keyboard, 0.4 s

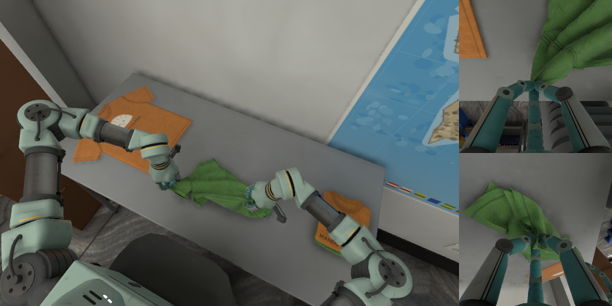R 99 804 305, -35 93 13, -93 -34 -10, 1, tips 0 -8 147, 7 5 148, -8 5 147. L -198 796 365, -1 100 -3, 100 2 8, 0, tips 0 6 148, 7 -7 148, -5 -6 148. Base. Camera 888, 2 85 53, 100 -3 0

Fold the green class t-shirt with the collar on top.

R> a11 f19 s8 k2 j1 z29 L> a15 f37 s17 k2 z35
